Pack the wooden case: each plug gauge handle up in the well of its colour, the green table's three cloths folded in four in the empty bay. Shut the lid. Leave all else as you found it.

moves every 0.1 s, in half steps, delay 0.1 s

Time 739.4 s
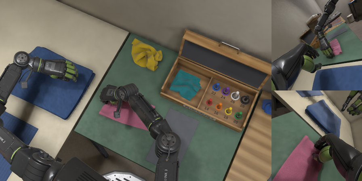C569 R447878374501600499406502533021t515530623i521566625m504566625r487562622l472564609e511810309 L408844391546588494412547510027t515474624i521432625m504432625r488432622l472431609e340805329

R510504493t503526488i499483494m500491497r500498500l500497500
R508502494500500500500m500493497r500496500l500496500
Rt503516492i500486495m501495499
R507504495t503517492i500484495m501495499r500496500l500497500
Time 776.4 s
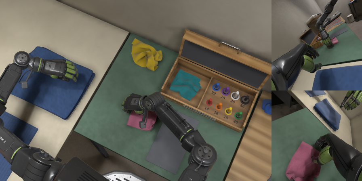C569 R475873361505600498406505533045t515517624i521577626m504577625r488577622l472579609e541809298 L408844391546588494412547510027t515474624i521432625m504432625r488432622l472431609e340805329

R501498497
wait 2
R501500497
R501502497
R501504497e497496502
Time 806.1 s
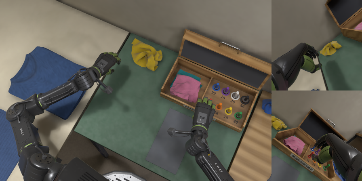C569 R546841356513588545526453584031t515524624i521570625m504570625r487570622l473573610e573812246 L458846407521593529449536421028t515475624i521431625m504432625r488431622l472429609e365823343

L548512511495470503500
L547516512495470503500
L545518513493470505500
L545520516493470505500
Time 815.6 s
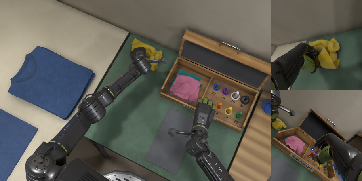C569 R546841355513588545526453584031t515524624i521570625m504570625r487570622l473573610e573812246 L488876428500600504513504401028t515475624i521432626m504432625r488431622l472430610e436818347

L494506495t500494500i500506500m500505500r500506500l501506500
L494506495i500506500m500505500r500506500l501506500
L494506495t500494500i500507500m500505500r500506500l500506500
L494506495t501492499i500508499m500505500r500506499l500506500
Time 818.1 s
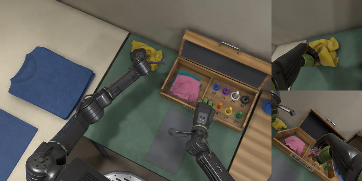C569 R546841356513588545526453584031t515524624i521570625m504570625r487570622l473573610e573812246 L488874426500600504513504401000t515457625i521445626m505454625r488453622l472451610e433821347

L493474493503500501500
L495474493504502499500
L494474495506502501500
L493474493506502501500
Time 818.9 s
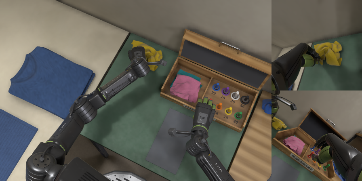C569 R546841355513588545526453584031t515524624i521570625m504570625r487570622l473573610e573812246 L486864424499599511511511401000t515457625i521445626m505456624r488453622l472451610e426825348

L495484496
hold
hold
L498498497
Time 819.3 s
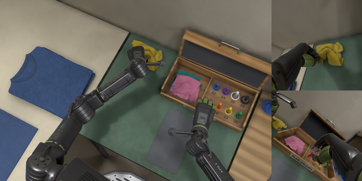C569 R546841355513588545526453584031t515524624i521570625m504570625r487570622l473573610e573812246 L485861423498599514510514401000t515456625i521445626m505456624r488453622l472451610e424825348

hold
hold
L495498496
L494500492
L494502487
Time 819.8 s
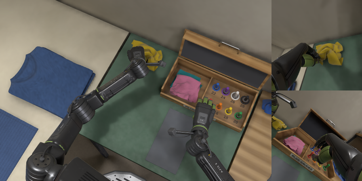C569 R546841355513588545526453584031t515524624i521570625m504570625r487570622l473573610e573812246 L485861423498599514510514401000t515456625i521445626m505456624r488453622l472451610e424826348

L491502484
L491502480497498499500
L489504476
L489504476
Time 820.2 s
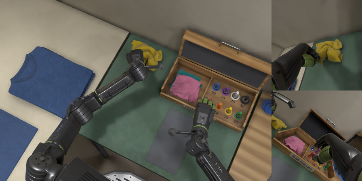C569 R546841355513588545526453584031t515524624i521570625m504570625r487570622l473573610e573812246 L484862419498599512511513401000t515456625i521445626m505456624r488453622l472451610e422828347

L489506476498498501500
L489506476497498499500
L490504478
L489506476497498499500
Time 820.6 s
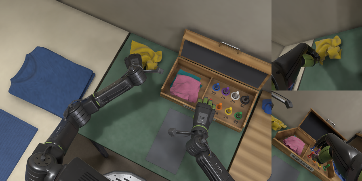C569 R546841355513588545526453584031t515524624i521570625m504570625r487570622l473573610e573812246 L482864414499599511512511401000t515457625i521445626m505456624r488453622l472451610e418831346

L490506475
L491506477497498499500
L491506477497498499500e492504498
L491508477497498499500
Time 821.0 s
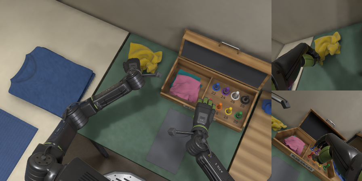C569 R546841355513588545526453584031t515524624i521570625m504570625r487570622l473573610e573812246 L480866409499600510514510401000t515457625i521445626m505456624r488453622l472451610e416834344

L491508477497498499500
L491508477497498499500
L490508478496498501500
L491508477
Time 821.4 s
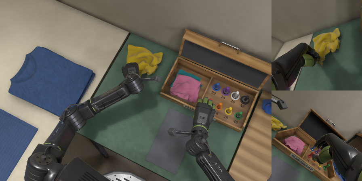C569 R546841355513588545526453584031t515524624i521570625m504570625r487570622l473573610e573812246 L479868404499600507515508401000t515457625i521445626m505456624r488453622l472451610e413836343

L493508478497498499500
L493512478497498499500
L492514481497498499500
L494514485497500499500
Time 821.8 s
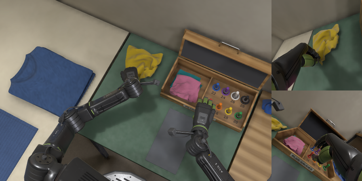C569 R546841355513588545526453584031t515524624i521570625m504570625r487570622l473573610e573812246 L477870400499600505516505401000t515457625i521445626m505456624r488453622l472451610e412839341

L495514489
L497512492
L497506495
L498502497499500498500
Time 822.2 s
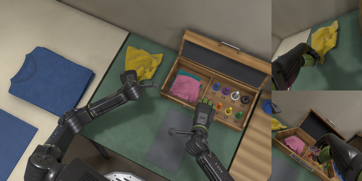C569 R546841355513588545526453584031t515524624i521570625m504570625r487570622l473573610e573812246 L477874398499600504516504401000t515456625i521445626m505456624r488453622l472451610e411841339

hold
hold
Lt505464480
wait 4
L498498501500502500500
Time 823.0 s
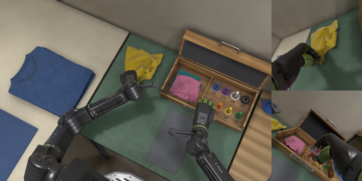C569 R546841355513588545526453584031t515524624i521570625m504570625r487570622l473573610e573812246 L477874397499600503516503401000t515455625i521444627m505455624r488453622l472451610e410841339

L499496503500506500500t503477488i499515493m499500498r499494501l499495500
L501496504500512500500t501503498i499498498m499484503r499484501l498485501
L499494506500514500500t500521500i499484500m499475502r500477500l499479500
L500494507500514500500t500524501i498484499m500478501l501479499
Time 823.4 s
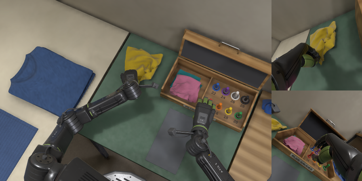C569 R546841355513588545526453584031t515524624i521570625m504570625r487570622l473573610e573812246 L477874398499600503510503401000t516454623i522442626m504448625r487443622l471442610e410840339

L500494507502514499500t499524501i500486499m500486499r501489499l502488499
L500496507502516499500t499511500i500496499m500494499r500495500l501494499
L500496507499516498500t500504500
L503494508499516498500r500499500l500499500
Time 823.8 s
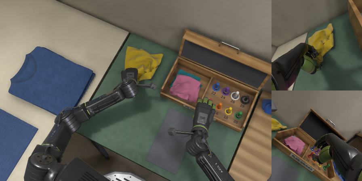C569 R546841355513588545526453584031t515524624i521570625m504570625r487570622l473573610e573812246 L478874400500600504498504400036t515479624i521427625m504428625r487428622l472426609e407840340

L503494508500514500500t500499500
L502494506500514500500
L500494507500514500500
L499496506499512498500
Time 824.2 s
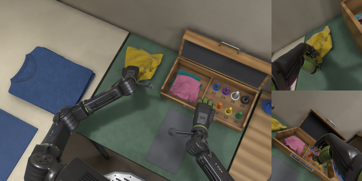C569 R546841355513588545526453584031t515524624i521570625m504570625r487570622l473573610e573812246 L479873402500600503487503401036t515479624i521428625m504428625r487428622l472425609e406839342

L499498503501508497500
L498498501502504499500
L499498498500502500500
hold
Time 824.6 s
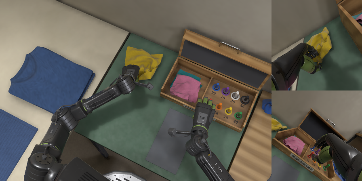C569 R546841355513588545526453584031t515524624i521570625m504570625r487570622l473573610e573812246 L479872403501600504482504402035t515479624i521428625m504428625r487428622l472425609e405838342

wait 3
Lt500496500i500504500m500504500r500504500l500504500
L496500498
L496502498t500499500i500499500m500499500r500505500l500505500
L496504498t500492499i500503500m500501500r500504500l500505500
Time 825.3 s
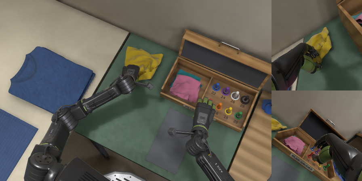C569 R546841355513588545526453584031t515524624i521570625m504570625r487570622l473573610e573812246 L479873402501600503482503402030t515476624i521431625m504431625r487430622l472428609e404838342

L495506496t500501500i500499500m500499500r500501500l501501500
L495506496t500492498i500505499m500503499r500503500l501503500
L496506498t501486496i500508498m500506499r500503500
L496506498498500501500t502483495i500510498l500503500e498496504
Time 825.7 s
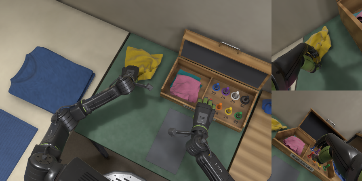C569 R546841355513588545526453584031t515524624i521570625m504570625r487570622l473573610e573812246 L478874402501600503482503402027t515473624i521432625m504430625r487434622l473432609e404839342

L495506496t501489497i500506499
L495504496t500498500i500502500m500502500r500503500l500503500
L497506495t499505502i500499501l500503500
L496506498t499507503i500498501r500503500l500503500
